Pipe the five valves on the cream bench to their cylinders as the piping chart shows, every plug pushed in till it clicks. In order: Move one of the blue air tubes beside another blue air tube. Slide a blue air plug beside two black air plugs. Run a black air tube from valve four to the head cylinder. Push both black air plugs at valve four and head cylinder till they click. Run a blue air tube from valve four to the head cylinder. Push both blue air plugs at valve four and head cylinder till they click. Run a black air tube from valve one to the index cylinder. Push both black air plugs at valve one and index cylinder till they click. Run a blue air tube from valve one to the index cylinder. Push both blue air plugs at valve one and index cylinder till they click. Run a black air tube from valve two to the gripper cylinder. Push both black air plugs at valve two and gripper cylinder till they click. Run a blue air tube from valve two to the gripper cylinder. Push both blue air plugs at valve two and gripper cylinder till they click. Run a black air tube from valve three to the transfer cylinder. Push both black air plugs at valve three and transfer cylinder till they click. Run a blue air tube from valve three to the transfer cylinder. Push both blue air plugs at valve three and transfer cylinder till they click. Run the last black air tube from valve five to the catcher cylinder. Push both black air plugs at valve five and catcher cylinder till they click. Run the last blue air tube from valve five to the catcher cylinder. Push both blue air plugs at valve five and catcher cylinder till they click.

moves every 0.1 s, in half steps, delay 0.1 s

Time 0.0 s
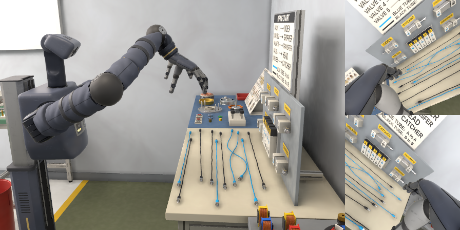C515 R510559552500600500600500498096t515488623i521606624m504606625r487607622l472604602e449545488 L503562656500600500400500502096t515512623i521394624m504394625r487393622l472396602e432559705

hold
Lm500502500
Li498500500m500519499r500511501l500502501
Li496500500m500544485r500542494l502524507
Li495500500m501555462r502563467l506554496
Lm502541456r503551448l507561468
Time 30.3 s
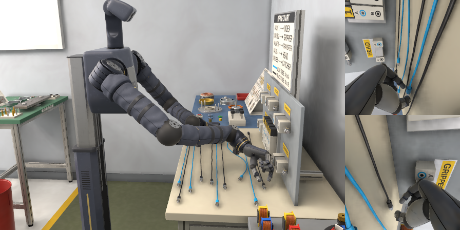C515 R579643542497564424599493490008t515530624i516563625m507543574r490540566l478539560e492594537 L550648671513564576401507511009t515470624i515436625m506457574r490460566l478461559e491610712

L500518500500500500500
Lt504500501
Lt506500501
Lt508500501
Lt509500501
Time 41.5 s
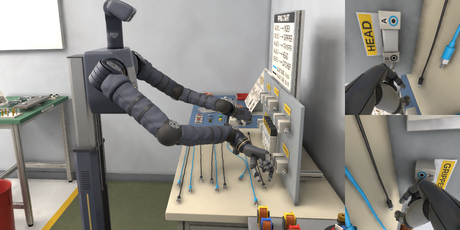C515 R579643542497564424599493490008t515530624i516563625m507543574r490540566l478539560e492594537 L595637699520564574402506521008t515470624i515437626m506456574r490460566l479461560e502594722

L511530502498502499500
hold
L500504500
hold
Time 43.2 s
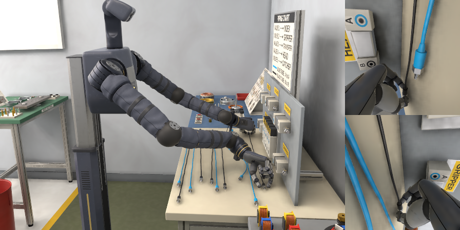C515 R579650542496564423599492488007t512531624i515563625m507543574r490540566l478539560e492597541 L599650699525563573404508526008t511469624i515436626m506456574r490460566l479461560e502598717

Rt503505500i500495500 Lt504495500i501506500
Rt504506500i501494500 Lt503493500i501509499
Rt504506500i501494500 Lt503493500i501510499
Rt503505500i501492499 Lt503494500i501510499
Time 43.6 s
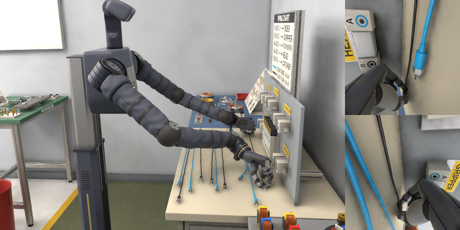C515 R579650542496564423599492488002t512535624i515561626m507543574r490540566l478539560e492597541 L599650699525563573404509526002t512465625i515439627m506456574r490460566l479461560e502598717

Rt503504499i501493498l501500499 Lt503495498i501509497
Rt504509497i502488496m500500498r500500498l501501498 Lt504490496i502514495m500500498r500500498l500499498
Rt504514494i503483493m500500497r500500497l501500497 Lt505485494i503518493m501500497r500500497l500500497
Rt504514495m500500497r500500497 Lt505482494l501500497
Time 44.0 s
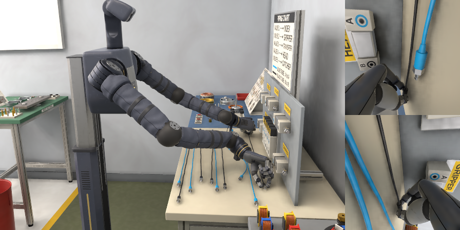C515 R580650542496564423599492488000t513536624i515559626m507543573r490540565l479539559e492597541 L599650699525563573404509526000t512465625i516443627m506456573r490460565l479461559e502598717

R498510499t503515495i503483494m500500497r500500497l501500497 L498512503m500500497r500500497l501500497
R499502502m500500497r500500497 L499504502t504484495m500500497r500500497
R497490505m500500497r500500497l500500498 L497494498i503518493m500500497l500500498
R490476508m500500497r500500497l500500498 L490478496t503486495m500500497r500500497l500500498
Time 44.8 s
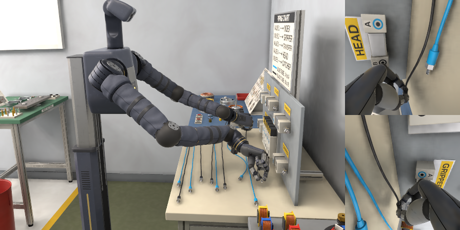C515 R576643545496564424599492488000t513536624i516558626m507544565r490541558l479540553e491596538 L595643698525564573404508526000t513465625i516442626m506456566r491460558l479460553e501596721

R500496500i501492498m500501500r499502500l500501500 Li501509497r499498500
Ll500499500
hold
hold
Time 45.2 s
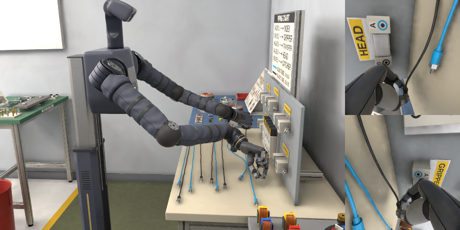C515 R576641545496564424599493488001t513536625i516558626m507545565r490542558l478541552e491595537 L595642698524564573404507526001t513465624i516443626m506456565r490458558l478459552e501595722

R499494513500498500500 L491490495500502500500
R499488528500494500500 L486482492500506500500
R497484536499482502500 L485482493502516501500
R493484538499470502500e492490474 L486486496502526501500
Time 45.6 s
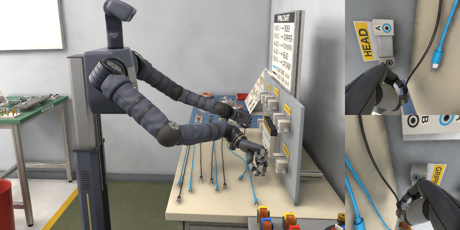C515 R576640549498564423599493492001t513536625i516558626m507545565r490543558l478541553e491595538 L593639696527564572405507529001t513465624i516442626m506456565r490458558l478459552e500595723

R493484538499464502500 L486488496501532503500t501491498i501508498m500500501l500500501
R493482538499462502500t501508498m500500501r500499501 L487488494501534503500
R494482541499462502500 L488488493502534501500i501509497
R495484539499462502500 L490488494502536501500
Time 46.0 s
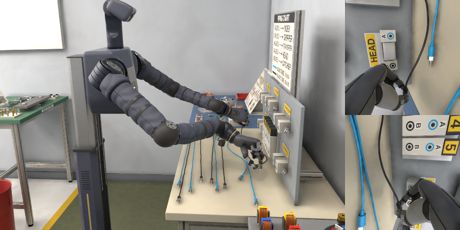C515 R576636558520563425597494522001t513536625i516558626m507545566r490542558l478541553e488593530 L591636695544563564416506553001t513465625i516442627m507456565r490457558l478459553e495590734

R497484540499462502500 L490488494501536503500i501508497
R497484540501462503500 L490486494499534502500
R497484540501462503500 L491488492499534502500r500501500
R495484539500462500500i501493498l501500501e494480475 L494488491502536501500
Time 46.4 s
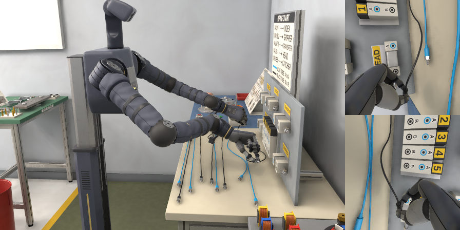C515 R576633566537563432589496545001t513536625i516558626m507545566r490542558l478541553e487591526 L590634693557563552430504571001t513465625i516442626m507456566r490457558l478459553e491586740

R497486540500462500500e497478477 L496488491502536501500t502490497i502509497l501500500
R501488540499462502500 L496490491501536503500t502489497i502511497m500500499r500499499l501500499
R502492543501462503500 L499492490501534503500t501490497i501509497
R503494542501462503500i502492497 L502492489501534503500t501491497
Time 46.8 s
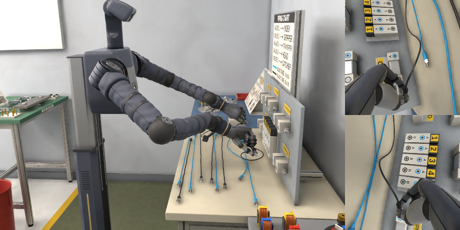C515 R576630576554563445573497568001t513536625i516558626m507545566r490542559l479541553e486587522 L589632690568563537451502587000t513464625i516442626m507456565r490458558l479459553e489579746

R504496543499462502500 L503494488501536503500i501508498
R506500544499462502500i501492497 L503494488501536503500m500500501r500500501
R507502539501464503500t501510497i501491497m500500499r500501499l500500499 L505494489499532502500t502490497i502510497m499500500
R509504536501466503500t501511497i501489497m500500498r500501498 L505496491499530502500t502489497i502513496m500500499r500500499
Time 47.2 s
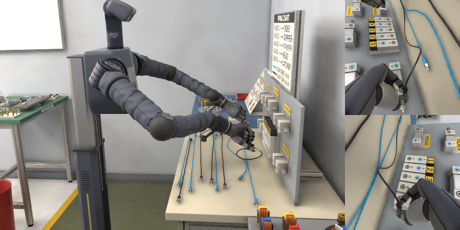C515 R578629586567564461551499586001t513536625i516558626m507545566r490542559l479541553e487583520 L590630687574564519475501597000t513464624i516442627m507456565r490458558l479459552e491570748

R509504531500470500500t502512496i502488496l500501498 L506500490501528503500t502491497i502511496l500500499
R509504531500472500500t502511497i502489497m500500498r500501498 L510498495502524501500i501509497r500500499
R510506530501474503500t502507498i501493498r500500499 L510500499502522501500t502492498i501508498l500500501
R516508528501472503500m500500501r500500501l500499501 L510502499502524501500m500500501r500500501e544444459
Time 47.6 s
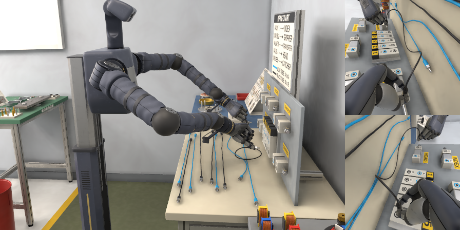C515 R580631594573565478529499596000t512536625i517558626m507545563r490543556l478542551e491578521 L592630685577564502496501600001t513464624i516442626m507456564r490458557l478459552e503550743

R522512530499468502500 L513504498501528503500e541462457
R526512523499474502500t502508497i501492497 L515508498502524504500t501492498m500500502e532482463
R529510513t502510497i501491497 L521510496
R520508505500496500500t502509498i501492498 L517510496
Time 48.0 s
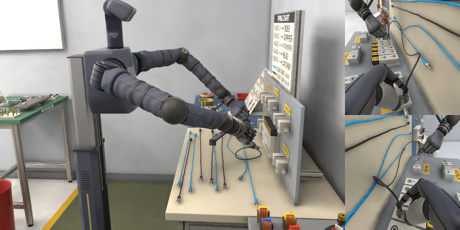C515 R585633599575565490513500599001t513536624i516558626m507545565r490543558l478541552e497571525 L595630684575565492511500599001t513465625i516442627m507456566r490458558l478459553e509545736

Rt502508498i501493498l501500500
hold
R498498499m500499501l501500501
Rr500499501
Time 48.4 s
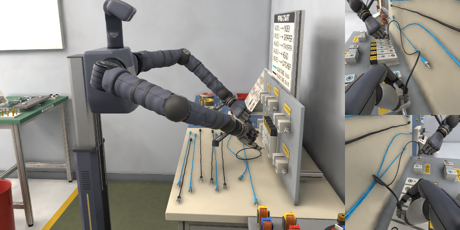C515 R587634600575565491512500599001t513536625i516558626m507545565r490543558l479541552e499569527 L597631684575565492511500599001t513465625i516442627m507456566r490458558l478459553e511546734

R503500502501502498500 L503500499498502499500
R510502504500508496500 L507500500498502496500
R512504500500512496500e494526506 L509502501499502494500e498518503
R510502499e499516506 L511502502e499516502
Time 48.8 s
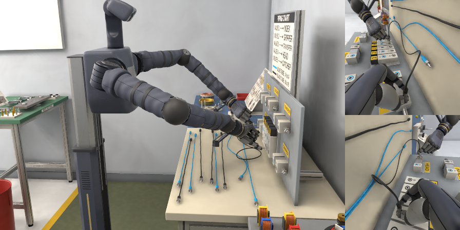C515 R588634600576564488515499599000t513536625i516558626m507544566r490542559l479541553e498572527 L598631683576564490513500599001t513465625i516442627m507456566r490458558l478459553e511547734

R507500500e501508506 L509500501e501510498
R504500500
hold
hold
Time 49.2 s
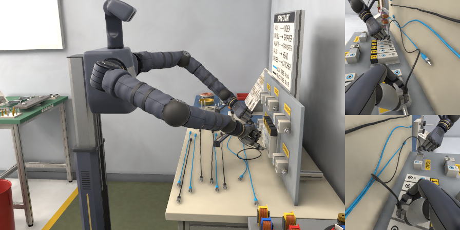C515 R590634600576563487518499598000t513536625i516558626m507544566r490542559l479541553e498574528 L599631683577563490513500599001t513465625i516442627m507456566r490458558l478459553e511549734

hold
R503500499t502510497i501491497 L503500499t502490497i502510497r500501501
R506502499t503514495i502487495r500500499l500500499 L506502499t502485495i502514495m500500499r500501500
R513502498t503516495i502485495m500501499r500501498 L513502498t502484495i502516494m500500498r500500499l500500499e503512495
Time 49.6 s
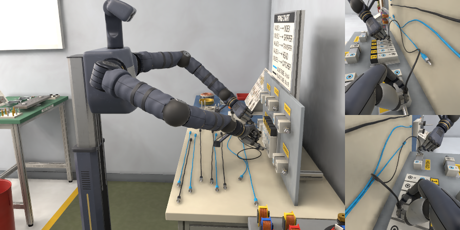C515 R590634600576563487517499598000t513536625i516558626m507544566r490542559l479541553e498574529 L599631683577563490513500599000t513464625i517442627m507456566r490458559l478459553e511549734

R518502497t503517494i503484494m500501498l500501498 L517502499r500499498
R517502496t503520493i503481493r500501498 L517500499t502481493i503518493m500499498
Rt503523491i504479491m500500498 Lt503478491i504521491l500499499
Rt503525489i503476489 Lt503475490i504523490r500499499
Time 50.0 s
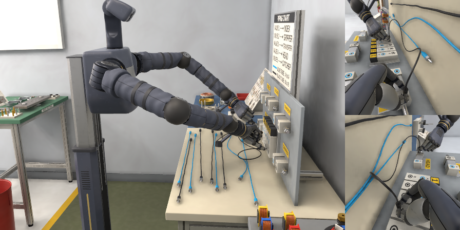C515 R591634600576563487517499598000t514536624i516557626m507545564r490543557l478542551e500573530 L601632683577563490513500599000t513464624i516443626m507455564r490458557l478459552e512551733

Rt503528487i505474487 Lt504472488i505526488m500500499
R507502497500498500500t503523491i504479491 L507500500500502500500t503478491i504521491
R501504498499486502500t501507498i500493498 L503500499500508500500t501493498i500507498
R496502495501476503500t500499500i499501500 L500500500502512501500t500501500i500499500m500500501r500501501
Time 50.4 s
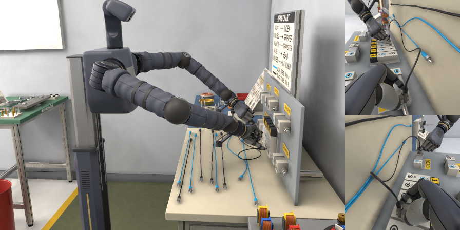C515 R591634600577563489515499599000t513537624i516557626m507545563r490543556l478542551e500573530 L601632683576564489514500599000t513464624i516443626m507455563r490457556l478458551e512551733

R496500495501480503500t500497500i499502500 Lt500502500i500498500
Rt500497500i499503499 L501500498499504502500t500503500i500497500
Rt501496500i500503499 Lt500504500i499496500
Rt502496500i500504500m500498503r500499502l501498502 L498500499t501505500i499495499m500500502r500500503l500501501
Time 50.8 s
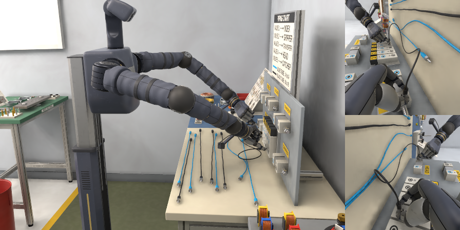C515 R591634599577564497504499600004t513533624i516560626m507545563r490543556l478542551e503563530 L601632683575564485519500598005t513467624i516440626m507455564r490458557l478458551e513550732

Rt502498500m499499507r500498506l501497503 Lt502504500i500497499m500503505r500501504l501503503
Rm499499505r500499504l500498505 Lt502500500m500501504l501502506
R500500500t501506500i501494500m499500508r500499507l500499507 Lt501493500i500505500m499501508r500502507l501502507e498506503
Rt500505500i500493500 L500500500501498498500t501494500i500505500
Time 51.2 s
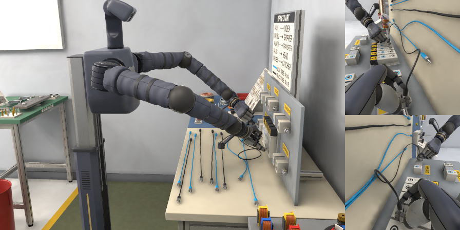C515 R591634599577564497505499600008t515531624i516564626m506543569r490541561l478539555e503563530 L601632683575564485519500598009t515471624i516437625m507456568r490459561l479461556e513550731

Rt500505500i500493499r500499504 Lt500494500i500506500
Rt500501500 Lt500500499i501506500
Rt501512496i502487495m500501499r500500499l500501499 L500500500t501497499i501504499
Rt503523491i504478491m500500497r500500497l501500497 Lt502486495i503513494m500500498r500499498l500499498
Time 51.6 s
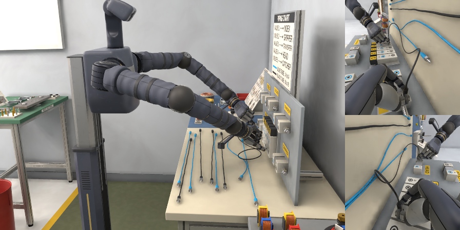C515 R591634599577564497505499600002t515534625i516558626m506543574r490540566l479539560e503563531 L601632683576564486518500598003t515467625i516442626m506457574r490460566l479461560e512551732

R501500498t503528488i505473487l501500497 Lt503475490i504521489m501500497r500500497l501500497
R504500498m500500497r500500497l501501497 L503500499t503471487i504525487l501500497e500506500
R508500498t503527488i504472486m500500497r500500497l501500497 L506500499t503472488i504525488m500500497r500500497l501500497e500512500
R511500497498502499500m500500497l500500498 L510498499m500500497r500500497e502508497
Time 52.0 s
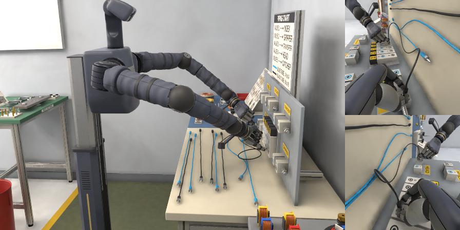C515 R591634599576564497504499600000t515536624i517557626m506544570r490540562l479540556e503562531 L601632683576564486518500598000t515464624i517444625m507456571r491460563l479461557e512551732

R517500496i504472486m500500497r500500497l500500498 L515500498m500500497l500500498e504510493
R519500495 L518500497m500500497r500500497l500500498e505506491
R522500495500500500500m501500497r500501497l500501498 L522500499e508510491
R525502494 L524500499t502474489m500500497r499500497l500499498
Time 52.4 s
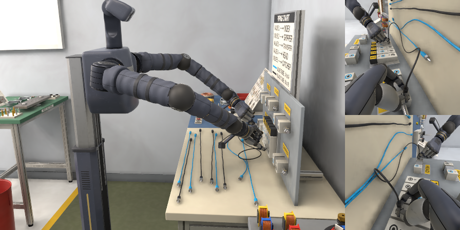C515 R592634599577564496505500600000t516537624i517557626m506544567r490540559l479540554e504562532 L602632683576564486519500598000t516464624i517443625m506456567r491460560l479461554e512553732

R528502493m500500497l500501498 L527502498
R530502493m500501498r499501499 L529502499m500500497r500499498l500499498
R528504493 L528502501
R526502492
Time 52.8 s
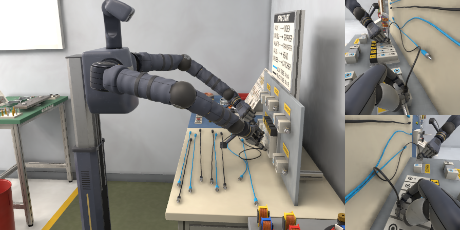C515 R593634599576565497505499600000t517537624i517557626m507544564r490541557l478541552e505560534 L603632683575564485519500598000t517464624i517443625m506456564r490460557l479460552e513554731

R521502492m500501499r500501499l500501499 L522502499m500499499r499499499l500499499
R512504496 L512504500
R502504497 L502502501
R497504498 L496502500r500498499
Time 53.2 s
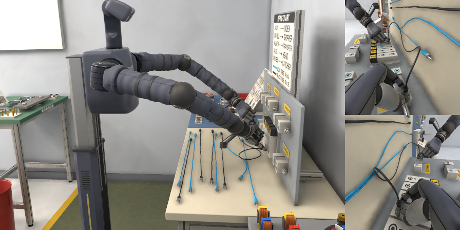C515 R593634599576564496505500600000t517537624i517557626m507545563r490542556l478542551e505561534 L603632683576564486519500598000t517464624i517443625m506455563r490459556l478459551e513554731

R494502499 L491502499
R494502499
Rt504526488r500501500
Lt504473488
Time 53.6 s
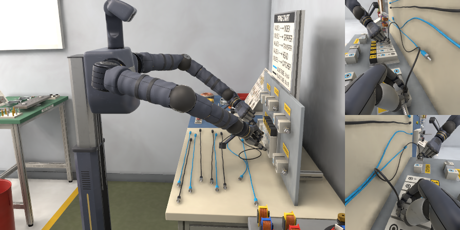C515 R592634599577564496505500600000t515537624i517558626m507545563r490542556l478542551e504562531 L603632683576564486518500598000t515464624i517443625m506455563r490457556l478458550e511553733

R496500500
Rt503517493i502481492 Lt503482494i503517493
R498500499t501504499i501495499 L496500500t500496499i500504499
R497494498t500499500i501501500 L494496499t500501500i499499500
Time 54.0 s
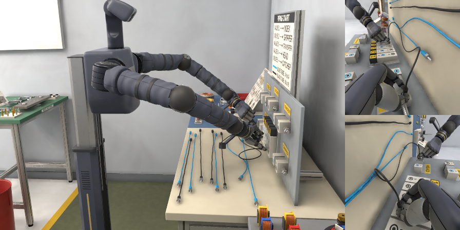C515 R592634599577564496505500600000t514536624i516558626m507545563r490543556l478542551e503563531 L603632683576564486518500598000t515464624i518443625m506455563r490457556l478458550e511553733

R489482498500502500500t500498500i501502500 L487486499t500502500i499498500
R480468495500506500500t500497500i500503500 L483474497500494500500t500503499i500497499
R473456483500518500500t500496500i500504500 L483470494500480500500i500497500
R473452467501528498500i499503500m500499503r500498502l500499502 L481474489500470500500t500503500i499497500m500502503r500502504l501502502
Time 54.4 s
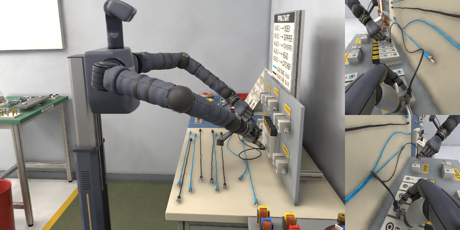C515 R590630598576564493509500600004t514534624i517561626m507545563r490543556l478542551e502562528 L600629683576564489515500599005t515467624i517440625m507455563r490457556l478458550e510551735

R476458450501534498500t501498500r500499503l500499503 L483476482498466499500m500503505l500502505
R481468439501538498500m500499507r500498507l501498506 L485478479498466499500t500501501i499498500m500501507r500502507l500501504
R481480435501538498500m500499504l500499504 L486484477498464499500m500500504l500501506
R481490432501538498500t500499501r500499503l500500503 L485488474498464499500m500500503r500500504
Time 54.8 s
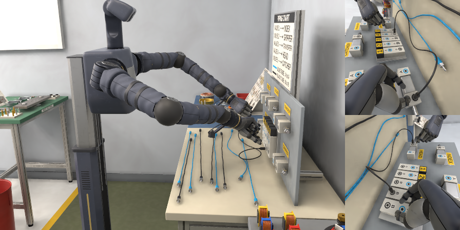C515 R584622586573564474534499594007t515531624i516563626m507544568r490541561l478540555e492570519 L597624680577564507490501599008t515470624i516437625m507458569r490459561l478460555e504551741

R482496430501536498500m500500502r500500502l500500502 L484492472498464499500m500500502r500500502l501500504
R482502430501536498500r500500502 L486496473498464499500m500500502r500500502
R482504430501538498500m500500502 L487502471498464499500m500500502r500500502
R483508431501538498500m499500502r500500502l501500501 L486506473499464497500m500500502
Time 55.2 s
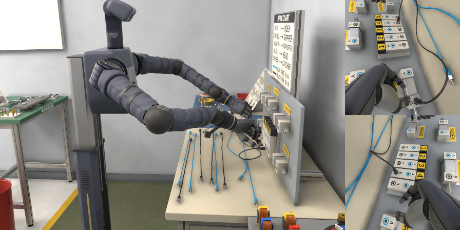C515 R580621570564564457558497581008t515530625i516563626m507544570r490540564l478540558e484575513 L593622675572564527464502593008t515470624i515436625m507458571r490460565l479461559e502561742

R483508431501536498500m499500502 L488510474499464497500
R483510431500536500500m500500502 L489516477498464499500m500499502
R483510431500538500500m500500502l500499501e486504492 L489520479500464500500
R485512430501538498500m500500502 L491522485500464500500
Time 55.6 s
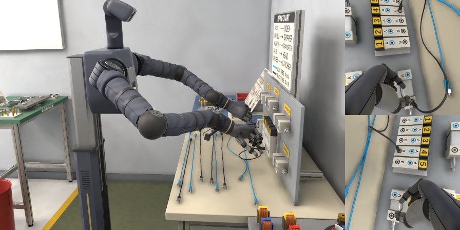C515 R576623555550564442578496563008t515530625i516563626m506543573r490540566l479540559e479579510 L590625670563564544440504580008t515470624i515436625m507457573r490459566l479461560e506569735

R485512430501538498500 L493522489499464497500
R483514431500536500500 L494526491499464497500
R485514432500536500500 L496526495498464499500
R486518431501536498500 L497524501498464499500e518524452
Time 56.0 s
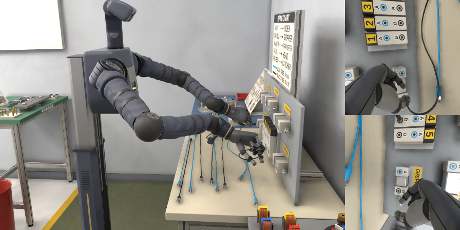C515 R572626539533564431592495539008t515530625i516563626m506543574r490540566l479539560e476580509 L588630668550564559421505561008t515470624i515436625m507457574r490459566l479461560e510577726

R486522431499538497500 L499524506500464500500e517520454
R487528433500538500500 L499522509500464500500e514520455
R487534438500536500500 L502524508498464499500
R489538442501536498500 L504524509498464499500
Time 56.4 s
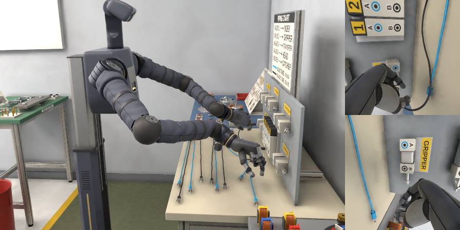C515 R568631524513564425599494512008t515530625i516563626m506543574r490540566l479539560e475582510 L588635670533564569408506538008t515470624i515436625m507457574r490459566l479461560e513581716

R491544450501534498500 L503524507500466500500
R493544461501528498500e514516520 L502522504501470498500
R496542476500518500500 L501526503501482498500
R497532489 L501526503500492500500
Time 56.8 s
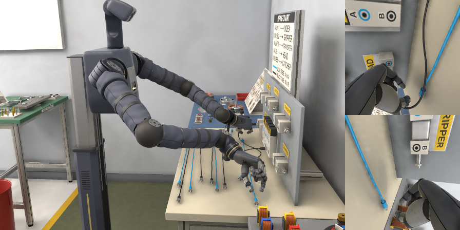C515 R565640514497565424599493489008t515530625i516563626m506543574r490540566l479539560e476586513 L588641672516564575401507515008t515470624i515436625m507457574r490459566l479461560e515586706

R498516499
hold
L498500499
hold
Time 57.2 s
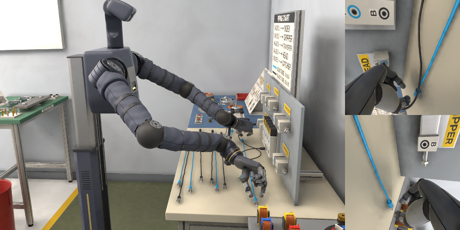C515 R565644514495565424599493488008t515530625i516563626m506543574r490540566l479539560e477588514 L588643672515564575401507514008t515470624i515436625m507457574r490459566l479461560e514588704

L500500500
R500500500
R500512500 L502504501
R500528500498500499500 L503510502499498497500
R499538502 L504512500499496497500
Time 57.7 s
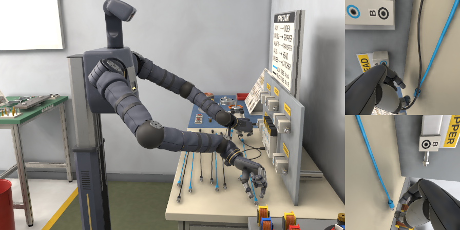C515 R565645514495565424599493488008t515530625i516563626m506543574r490540566l479539560e477588515 L588644672515564575401507514008t515470624i515436625m507457574r490459566l479461560e514588704

R501536503 L503512499500496500500
R502522501 L500510500
Rt503500500 L496510500
R498510499500500500500t504500500 L492510498
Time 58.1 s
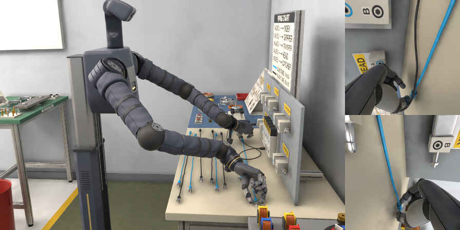C515 R565650514496564423599492488008t512531624i515563626m506543574r490540566l479539560e477591517 L588646672513564575401507511008t515470624i515436625m507457574r490459566l479461560e514589702

R498510499t505500500 L491508495
Rt506500500i500500499 L490508496
L490510496
Rt507499500 L493514496
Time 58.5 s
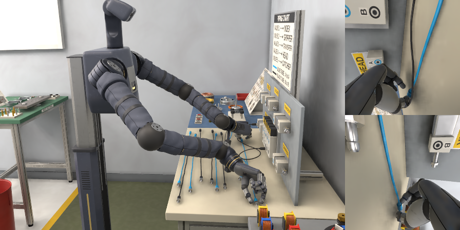C515 R565650514496563423599492488008t511531624i515564625m506543574r490540566l479539560e477591517 L586648672513564575401508511008t513470624i515436625m507457574r490459566l479461560e514590702

Rt508499500 L495516497t503500500
Ri500501500 L497514498
Rt505504499i500497499m500500499 L499512497t503501500
Rt504510498i501491498m500500497r500500497l501501498 L501512498
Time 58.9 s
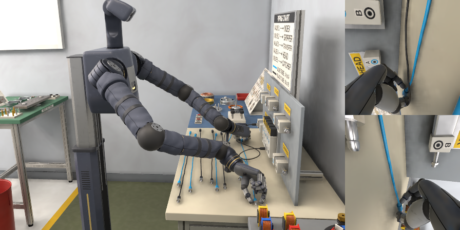C515 R565650514496564423599492488008t512531623i515564625m506544574r490540566l479539560e477591517 L585650671514564575401508511007t512468624i515436625m507457574r490459566l479461560e513591702

Rt505516496i503484495 L500510500500500500500t506503501
Rt505518495i503483494m500500497r500500497l501500497 L500510500
Rt503508498i502490497m500500497r500500497l501500497 Lt507503501
Rt502501500i500496499m500500497r500500497 Lt507501501i500501500
